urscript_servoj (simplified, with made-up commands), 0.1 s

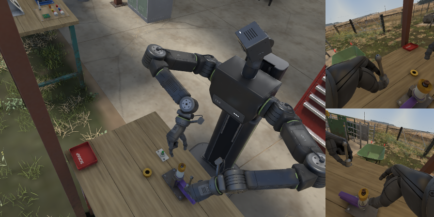R joints 111 31 -104 120 -122 63 -58, 498 20 1036, 8 48 -88, 98 -17 0, 36, tips 13 6 104, 13 72 105, 6 36 62, -9 34 56, -18 33 50. L joints 109 53 -110 96 -68 40 -153, 576 159 1028, -15 -45 -88, -95 30 1, 7, tips 13 -25 105, 13 -52 105, 6 -38 53, -9 -35 48, -18 -35 43. Torso joints 687. Base. Camera 1005 346 1930, -51 -45 -73, -73 68 9
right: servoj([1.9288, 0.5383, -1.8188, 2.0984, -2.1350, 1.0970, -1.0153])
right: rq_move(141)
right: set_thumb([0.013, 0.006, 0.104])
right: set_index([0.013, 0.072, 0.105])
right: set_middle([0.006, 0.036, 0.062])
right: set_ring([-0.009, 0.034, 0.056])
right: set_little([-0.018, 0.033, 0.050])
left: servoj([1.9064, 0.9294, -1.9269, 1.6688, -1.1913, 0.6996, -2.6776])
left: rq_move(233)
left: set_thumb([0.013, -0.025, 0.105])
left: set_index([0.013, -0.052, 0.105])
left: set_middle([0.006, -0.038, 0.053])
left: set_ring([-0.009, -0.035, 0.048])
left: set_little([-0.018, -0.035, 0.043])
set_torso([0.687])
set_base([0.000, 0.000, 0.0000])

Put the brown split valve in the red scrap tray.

right: servoj([1.9222, 0.4997, -1.8099, 2.0787, -2.1387, 1.1076, -0.9960])
right: rq_move(140)
left: servoj([1.8887, 0.9264, -1.9072, 1.6232, -1.1581, 0.7218, -2.7454])
left: rq_move(255)
left: set_thumb([0.014, -0.037, 0.101])
left: set_index([0.015, -0.041, 0.101])
left: set_middle([0.005, -0.037, 0.054])
left: set_ring([-0.009, -0.035, 0.047])
left: set_little([-0.018, -0.034, 0.043])
set_base([0.000, 0.000, 0.0001])
